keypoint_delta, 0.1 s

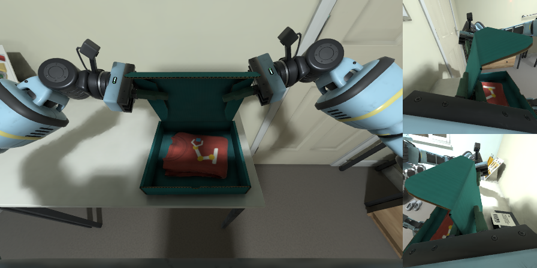R 64 190 309, -94 32 -8, -20 -36 91, 20. L -98 192 311, 98 20 8, 0 38 -92, 9. Base. Head 0 49. Camera 424, 0 75 66, 100 0 0

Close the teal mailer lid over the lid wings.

R502505497494489512499493504 L499499500499499506499503497
